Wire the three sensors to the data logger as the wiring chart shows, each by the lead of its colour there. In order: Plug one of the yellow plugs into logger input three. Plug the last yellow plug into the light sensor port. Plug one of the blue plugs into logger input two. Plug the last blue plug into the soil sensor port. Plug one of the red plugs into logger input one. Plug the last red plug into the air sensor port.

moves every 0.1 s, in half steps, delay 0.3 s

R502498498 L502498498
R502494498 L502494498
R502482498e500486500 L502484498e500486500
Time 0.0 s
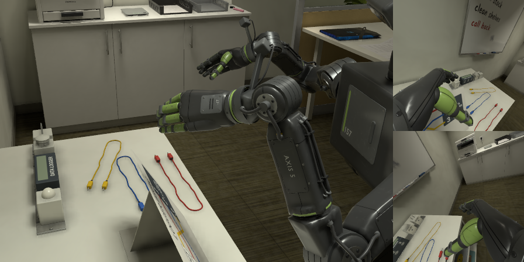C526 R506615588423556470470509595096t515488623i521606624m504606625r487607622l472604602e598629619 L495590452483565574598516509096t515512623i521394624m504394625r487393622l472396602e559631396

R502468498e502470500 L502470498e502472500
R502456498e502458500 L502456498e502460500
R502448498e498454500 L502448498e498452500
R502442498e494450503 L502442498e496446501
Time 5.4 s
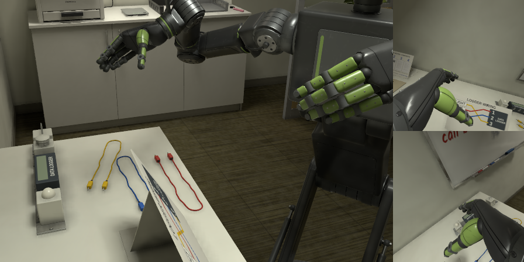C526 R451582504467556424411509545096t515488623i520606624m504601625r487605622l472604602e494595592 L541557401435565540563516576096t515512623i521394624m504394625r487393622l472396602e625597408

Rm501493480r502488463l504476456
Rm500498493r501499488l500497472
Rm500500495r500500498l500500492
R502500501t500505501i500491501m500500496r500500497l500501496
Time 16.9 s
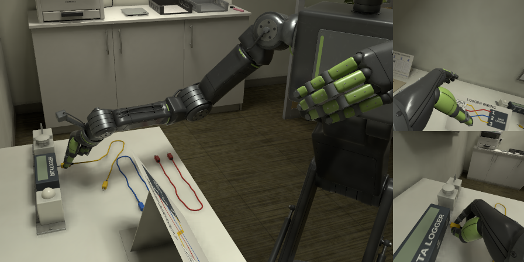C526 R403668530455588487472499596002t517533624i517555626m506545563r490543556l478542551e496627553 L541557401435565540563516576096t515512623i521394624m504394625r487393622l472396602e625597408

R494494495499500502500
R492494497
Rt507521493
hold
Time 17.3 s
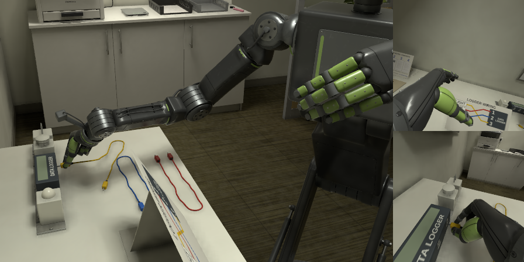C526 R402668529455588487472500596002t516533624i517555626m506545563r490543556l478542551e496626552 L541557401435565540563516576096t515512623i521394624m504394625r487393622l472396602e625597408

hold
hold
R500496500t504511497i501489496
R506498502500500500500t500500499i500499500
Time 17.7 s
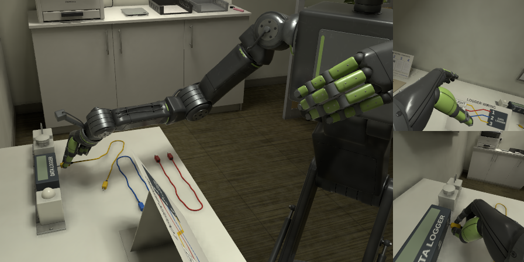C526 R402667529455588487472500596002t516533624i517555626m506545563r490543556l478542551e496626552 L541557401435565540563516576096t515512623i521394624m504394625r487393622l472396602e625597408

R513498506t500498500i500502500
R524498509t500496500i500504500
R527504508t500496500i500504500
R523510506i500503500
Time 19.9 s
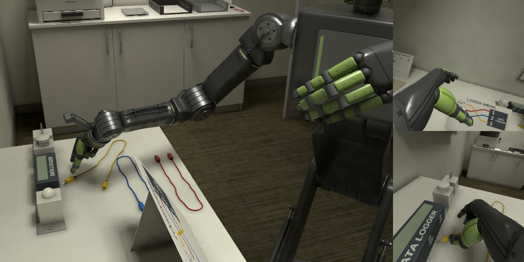C526 R407669531455588487472500596031t515515624i515578626m506544574r490540566l479539560e499628557 L541557401435565540563516576096t515512623i521394624m504394625r487393622l472396602e625597408

R510464503
R513456500500496500500
R512458497500488500500
R512468491499478502500
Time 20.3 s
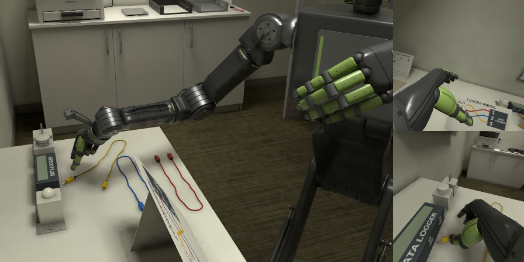C526 R408665531455588487472500596031t515515624i515578626m506544574r490540566l479539560e499628558 L541557401435565540563516576096t515512623i521394624m504394625r487393622l472396602e625597408

R510480485498468506500
R506496479498458506500
R503512477498452506500e516490548
R498520480499452504500e510484546
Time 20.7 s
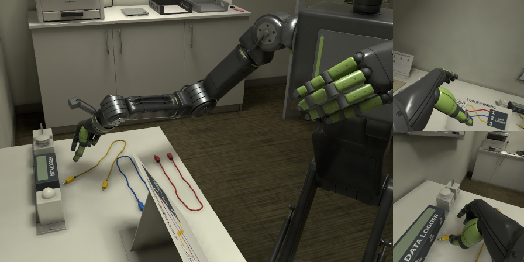C526 R410658529456587479458500591031t515515624i515578626m506544574r490540566l479539560e501628564 L541557401435565540563516576096t515512623i521394624m504394625r487393622l472396602e625597408

R494520488500456500500
R495526493501462498500
R498530496500470500500
R501530498500482500500
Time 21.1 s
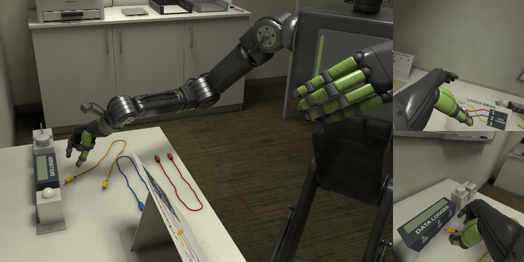C526 R410663524464586465429499571031t515515624i515578626m506544574r490540566l479539560e503625574 L541557401435565540563516576096t515512623i521394624m504394625r487393622l472396602e626597408

R502524501500492500500
R503512500
R501502498
R500498500500500500500
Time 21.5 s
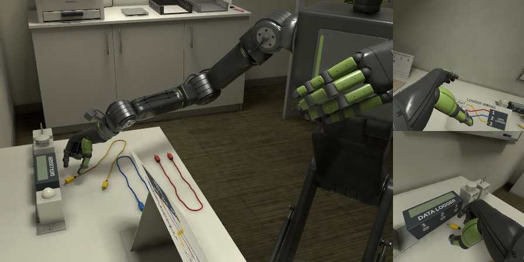C526 R409669524470587460419500559031t515515624i515578626m506544574r490540566l479539560e504624576 L541557401435565540563516576096t515512623i521394624m504394625r487393622l472396602e626597408

hold
hold
R504496501
hold
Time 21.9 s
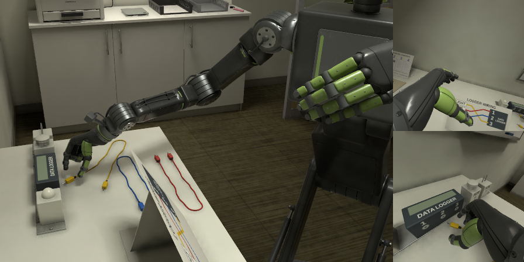C526 R409670524471587460419500559031t515515624i515578626m506544574r490540566l479539560e504624576 L541557401435565540563516576096t515512623i521394624m504394625r487393622l472396602e626597408

R502498501t500506500i500494500
R495508503500498500500
R488518506t500506500i500493500
R488524506499498502500t500504500i500492500
R493526505t500504500i500492500
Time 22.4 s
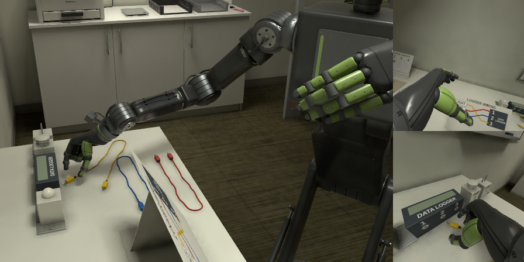C526 R409670524471587460419500559027t515518624i515575626m506544574r490540566l479539560e504624575 L541557401435565540563516576096t515512623i521394624m504394625r487393622l472396602e626597408

R499520504t500504500i501492499
R502514501t500504500i501492500
Rt500505500i501494500
Rt500505500i501494500
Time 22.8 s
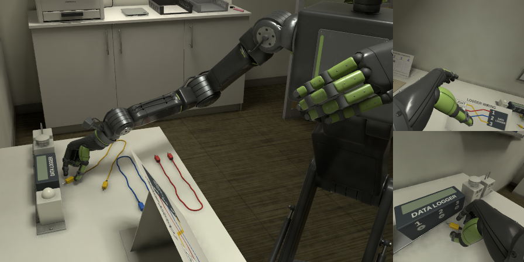C526 R406676525471587459418500557016t515523624i515566626m506544574r490540566l479539560e504625573 L541557401435565540563516576096t515512623i521394624m504394625r487393622l472396602e626597408

Rt499505500i500493500
Rt499506500i500494500
Rt499506499i501494499
Rt499503499i501496499
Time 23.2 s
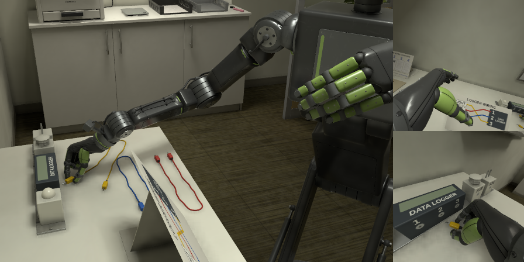C526 R407677524471586459418500557008t516528625i516558626m506544574r490540566l479539560e504626573 L541557401435565540563516576096t515512623i521394624m504394625r487393622l472396602e625597408

Rt500510497i502489496m500500499r500500499l500500499
Rt500518494i503482493m500500497r500500497l500500497
R503502502t501524492i504478490
Rm500500497r500500497l501500497
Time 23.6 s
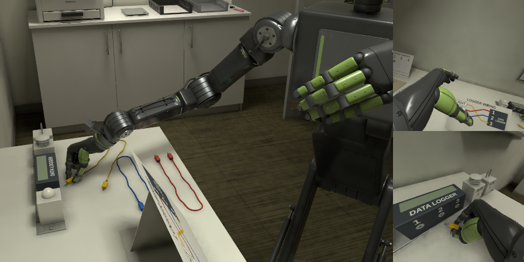C526 R406677524471586459418500557005t516529625i517554626m506544574r490540566l479539560e504626573 L541557401435565540563516576096t515512623i521394624m504394625r487393622l472396602e625597408

Rm500500497r500500497
Rm500500497l501501498
R503498502m500500497r500500497l500500498
R504484501e495492509
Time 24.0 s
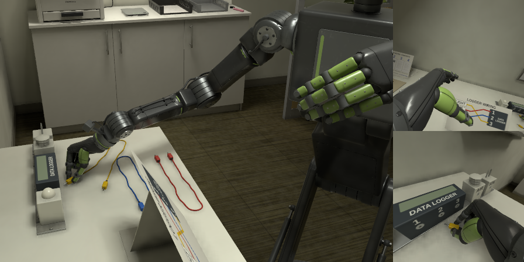C526 R406677524471586459418500557003t517530624i516552626m506544570r490540562l479539556e504626573 L541557401435565540563516576096t515512623i521394624m504394625r487393622l472396602e625597408

R507466501500504500500m500500497r500501497l500500498
R510452503499512502500t501516495i503484494m500500497l500501498
R518450506499520502500t501511497i502490496m500500497r500501498l500501498
R525458510500526500500t501512497i502488496m500501498r500501498
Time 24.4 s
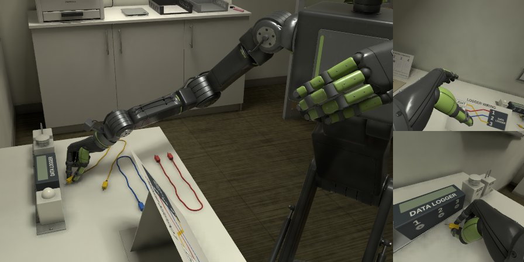C526 R407674525471586459419500558003t516531624i516553626m506544566r490540559l479540553e504625574 L541557401435565540563516576096t515512623i521394624m504394625r487393622l472396602e625597408

R526466513500532500500t501514496i501486494l500501499
R525474517500536500500t502516495i502483493r499501499
R521478522499536502500t502518494i503481492r499502499e504512482
R505484522498536499500t502521493i504480491
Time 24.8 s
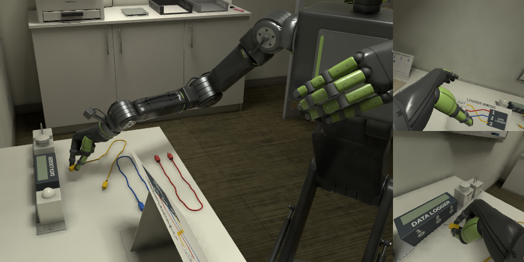C526 R411666527463586465431500573003t516531624i517553626m506545563r490541556l478541551e506627574 L541557401435565540563516576096t515512623i521394624m504394625r487393622l472396602e626597408

R490490520500534497500t502518494i503482492
R486504512501528498500t502516495i503484493
R490514503503522500500t501511497i500489496m500500499
R496522499501516498500t502510497
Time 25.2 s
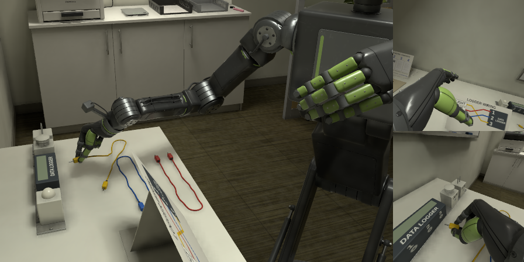C526 R411663532455586476453501588003t516531624i518553626m506545563r490543556l478542551e505629568 L541557401435565540563516576096t515512623i521394624m504394625r487393622l472396602e625597408

R496520499500510500500
R497512500
R497502500
R498498499
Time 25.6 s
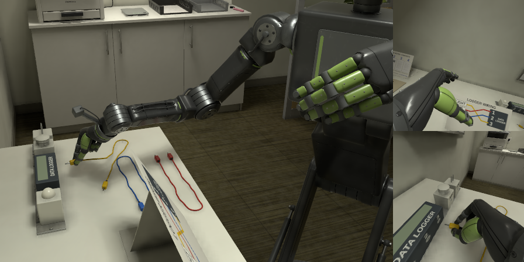C526 R409667532453587482465500594004t516531624i516554626m506545562r490543556l478542551e503630561 L541557401435565540563516576096t515512623i521394624m504394625r487393622l472396602e625597408

R498496499
hold
hold
hold
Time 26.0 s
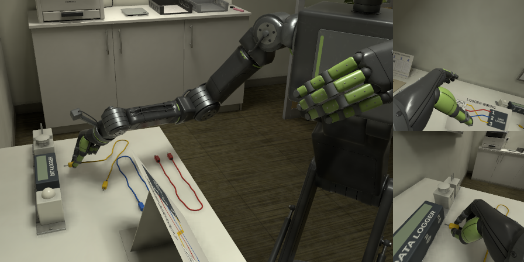C526 R408668532453586482465500594004t516531624i516554626m506545562r490543556l478542551e503630561 L541557401435565540563516576096t515512623i521394624m504394625r487393622l472396602e625597408

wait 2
R497498500501504498500
R496498499501508498500
R496498499501510498500
R496498499500510497500
R496498499500510497500
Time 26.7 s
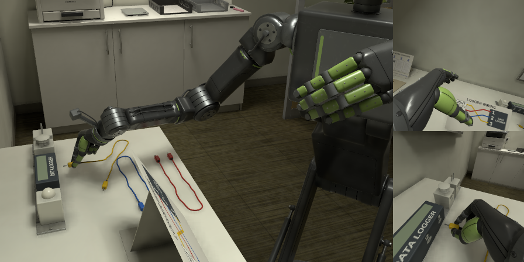C526 R407668532453587484467500594004t516531624i516554626m506545562r490543556l478542551e501629559 L541557401435565540563516576096t515512623i521394624m504394625r487393622l472396602e626597408

R496498499501508498500
R494496498
R491496498
R490496497499500502500
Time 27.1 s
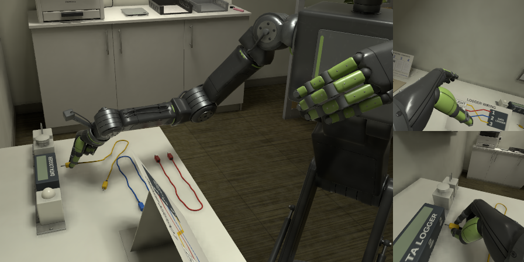C526 R406668532454588487474500596004t516531624i516554626m506545562r490543556l478542551e499629554 L541557401435565540563516576096t515512623i521394624m504394625r487393622l472396602e625597408

R490496497
R495496496
R498496499t503511497i502489496
Rt504512497i502488496
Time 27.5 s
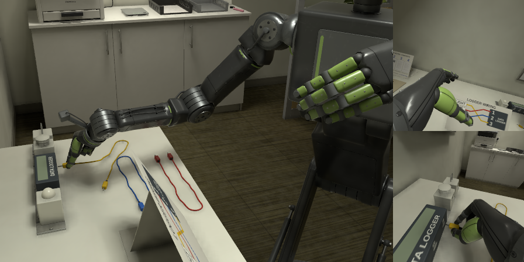C526 R404668531453588488475500597004t516530624i516554626m506545562r490543556l478542551e498628552 L541557401435565540563516576096t515512623i521394624m504394625r487393622l472396602e626597408

Rt504514496i503486494m500500501
Rt504516495i503483493
Rt504518494i503482492
Rt504522493i503479491
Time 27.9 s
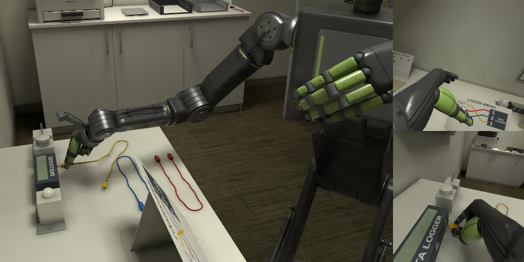C526 R403668531453588488475500597003t516531624i516554626m506545562r490543556l478542551e497628552 L541557401435565540563516576096t515512623i521394624m504394625r487393622l472396602e625597408

R498498499i504478490
R495498496
R493496492499500502500
R492494491
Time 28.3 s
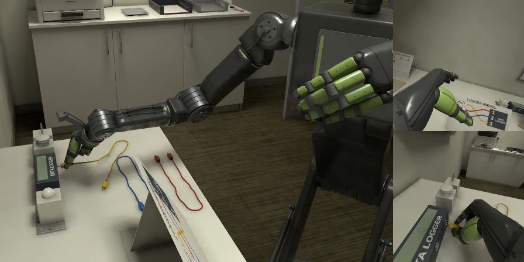C526 R403668531453588488475500597003t516531624i517553626m506545563r490543556l478542551e497627552 L541557401435565540563516576096t515512623i521394624m504394625r487393622l472396602e625597408

R494496495
R496496499
hold
R497494498t506521493
